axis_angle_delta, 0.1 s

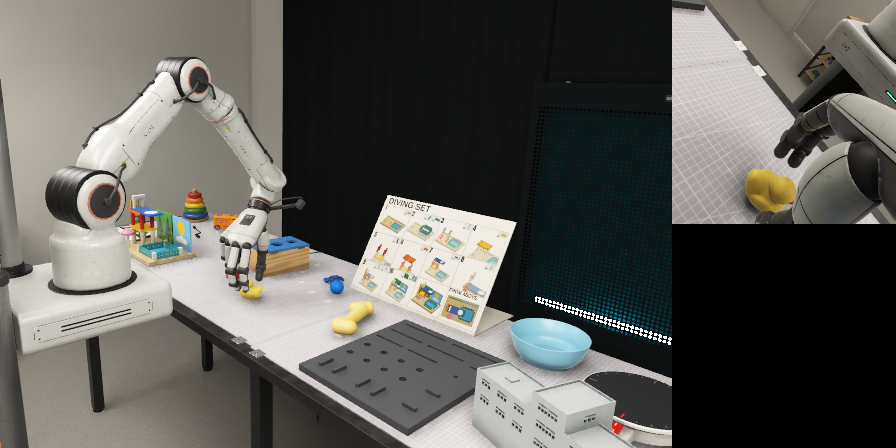R 501 70 53, -1 0 -100, -91 -40 1, 68, tips 22 22 177, 34 111 178, 9 111 178, -14 57 94, -30 55 85. Base. Camera -312 -1126 587, 67 70 -25, 73 -68 3

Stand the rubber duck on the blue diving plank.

position: 0.0 0.0 -1.7; rotation: 0.46 -0.82 0.35 0.2; gripper: 6.8; thumb: 0.0 0.0 0.0; index: 0.0 0.0 0.0; ring: 0.0 0.0 -0.1; little: 0.0 0.1 -0.1
base: 0.0 0.0 0.0
